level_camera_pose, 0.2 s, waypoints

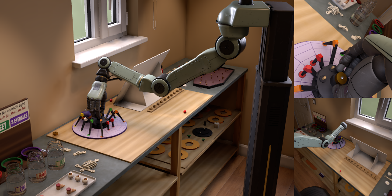R -243 894 2007, 0 100 0, -38 0 -92, 28, tips 20 32 148, 31 79 149, 8 79 149, -13 48 79. Base. Camera 979, 0 37 93, 100 -1 0
R439723752500600500462500408028t500500500i500500500m500500500r500500500 B500500500

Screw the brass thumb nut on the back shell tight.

R439723752500600500484500401024t500503500i500497500m500496500
